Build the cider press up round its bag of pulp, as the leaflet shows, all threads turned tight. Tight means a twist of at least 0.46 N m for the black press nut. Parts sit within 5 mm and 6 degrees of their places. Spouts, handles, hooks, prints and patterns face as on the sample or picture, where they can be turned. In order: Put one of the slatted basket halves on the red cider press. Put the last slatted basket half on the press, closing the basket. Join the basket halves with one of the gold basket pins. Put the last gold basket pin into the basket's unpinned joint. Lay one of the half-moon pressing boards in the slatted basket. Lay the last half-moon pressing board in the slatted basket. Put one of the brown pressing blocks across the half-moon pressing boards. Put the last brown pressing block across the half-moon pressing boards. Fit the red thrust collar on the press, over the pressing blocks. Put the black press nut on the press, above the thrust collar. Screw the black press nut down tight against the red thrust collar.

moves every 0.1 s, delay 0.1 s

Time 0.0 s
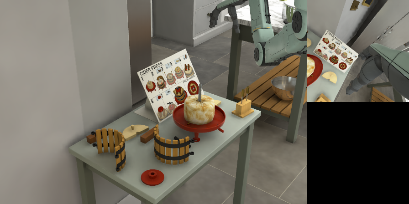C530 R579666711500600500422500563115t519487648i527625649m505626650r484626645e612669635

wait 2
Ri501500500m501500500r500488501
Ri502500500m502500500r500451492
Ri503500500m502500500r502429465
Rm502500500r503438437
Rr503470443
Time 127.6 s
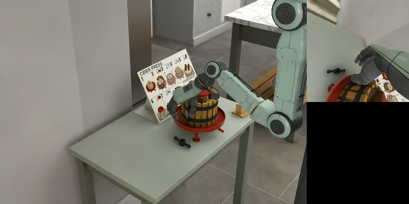C530 R525738627498596527401500490043t519525649i531587650m508588649r486548580e612704559

R494543488502489501500
R495537489502491501500
R496526493502494501500
R498515496501496501500
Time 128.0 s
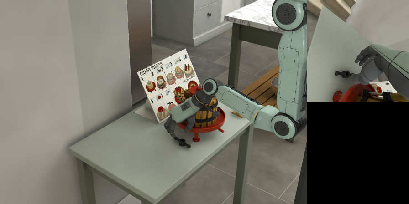C530 R521755622493595530403501475043t519525649i531587650m508588649r486548580e614703557

R499506498
hold
R500501500
hold
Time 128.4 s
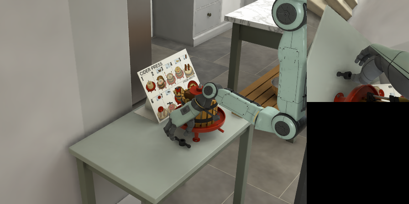C530 R521758621491595530404500472043t519525649i531587650m508588649r486548580e615703556

hold
R501502501
R503506503
R505511505
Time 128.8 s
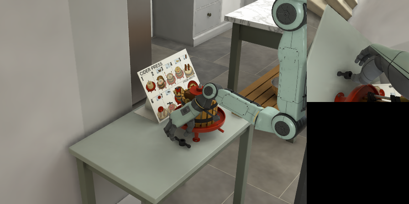C530 R521759621491595530404500472043t519525649i531587650m508588649r486548580e615703556

R506514506
R507516506
R506516506
R503513503
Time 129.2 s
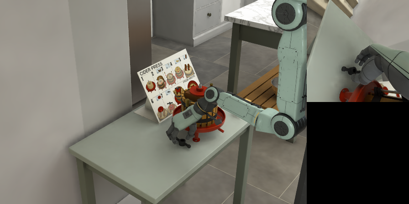C530 R524765624491595530404500472043t519525649i531587650m508588649r486548580e614703556

R501509501
hold
hold
R500500500t500502500i500499500m500499500
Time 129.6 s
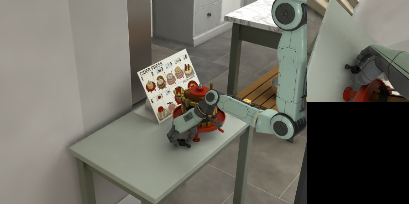C530 R525768624491595530404500472043t519525649i531587650m508588649r486548580e614703556

Rt500506500i500495500m500495500
Rt500509500i500492500m500492500
Rt500511500i500490500m500490500
Rt500511500i500489500m500489500
Rt500500499i500501500m500501500
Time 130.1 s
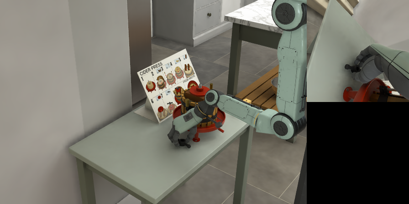C530 R525768624491595530404500472028t519533649i531580650m508580650r486548580e614703556

Rt501504498i499500499m500502499r500500499
Rt501510496i499498498m500499498r500500496
Rt501513496i499495498m500496498
R500499500t500506498i500497499m500498499r500500496
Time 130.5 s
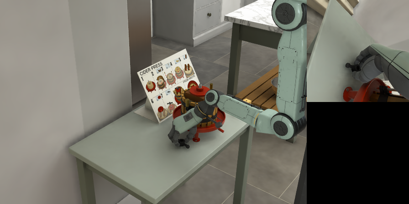C530 R525768624491595530404500472024t520536648i531579650m508579649r486548578e614703556

R500497500t500506499i499495499m500496499r500500497
R500493499r500500497
R500488497r500501497
R500479495t501509498i500495499m500496499r500501497
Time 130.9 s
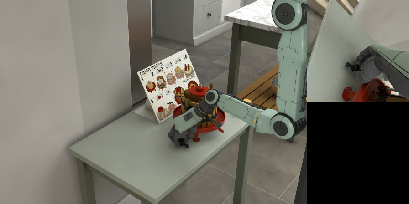C530 R525768624491595530404500472022t520537648i531579649m508579649r486548574e614703556

R499470493t501510498i500495499m500496499r500501497
R499461494t501511497i499494499m500495499r500501497
R499454496t501512497i499493499m500494498r500501497
R500451499t501513496i499492498m500493497r500501498
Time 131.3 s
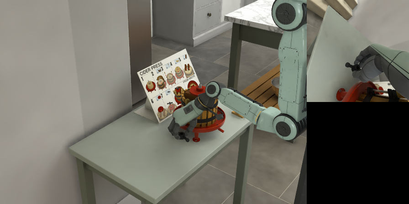C530 R524755622491595530404500472022t520538648i531578650m508578649r486549570e616703555

R500450500r500502498
R501450502499501499500
R502449505499502499500
R505451511500504500500
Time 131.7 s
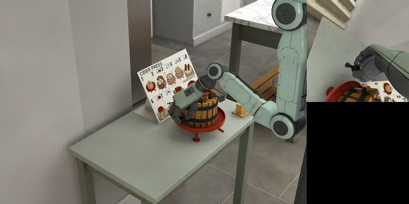C530 R524736621491595530404500472021t520537648i531577650m508578649r486551568e613703558

R508454518500506500500
R513459525500508500500
R516464531500510499500
R519470535500512499500
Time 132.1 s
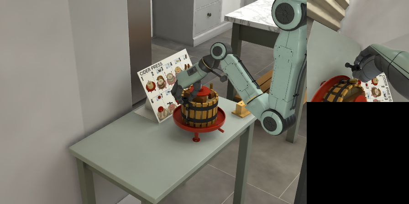C530 R529713629493595531402499481021t520537648i531577650m508578649r486552567e606704565

R521476539500513500500
R522486541500514500500
R522495540500514499500
R519504535500512499500
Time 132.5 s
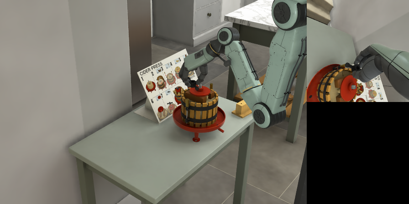C530 R537703642498595531400499497021t520537648i531577650m508578649r486552567e601703575

R515509528501509499500
R510509519501506499500
R506506511501504500500
R503503505
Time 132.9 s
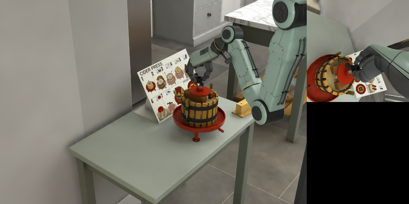C530 R546706657504595530401500514021t520537648i531577650m508578649r486552567e601703578

hold
R500500500
hold
R500500500
R501502501497500499500
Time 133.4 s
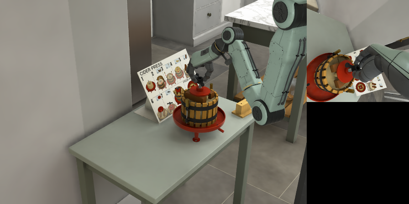C530 R546707658505595531401500515021t520537648i531577650m508578649r486552567e601703578

R501504501494500498500
R501505501495500498500
R500506500
R500505499
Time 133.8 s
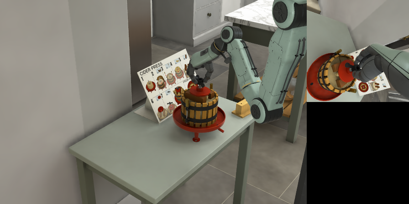C530 R547709658507597525401503515021t520537648i531577650m508578649r486552567e600702580

R500505499t500514496m500496499
hold
hold
R499503500500517500500
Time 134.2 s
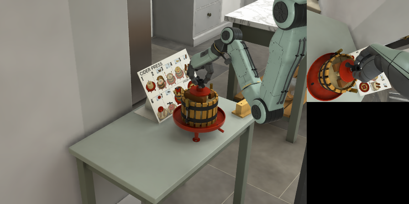C530 R547709658507597525401503515021t519537648i531577649m508577648r486552567e600702580

R498502501500534500500
R497501501500539499500
R497502501500539499500
R498502502500539500500t504514497m499494499
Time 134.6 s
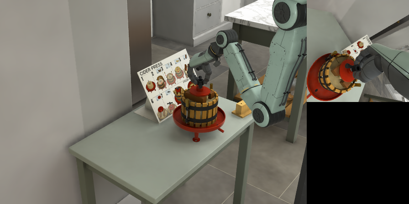C530 R547709658516597520415503552021t518537648i531577649m508577649r486552567e600703575

R498502502501539500500
R498502502501540499500
R499501502500539499500
R499499502500527500500
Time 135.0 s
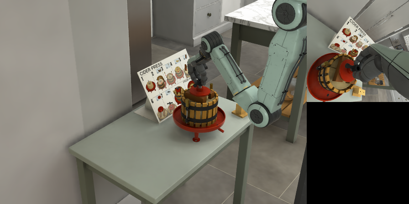C530 R546710658524597508458503591021t518536648i531576649m508577649r486552567e596702576

R500496501
R500495501
hold
hold
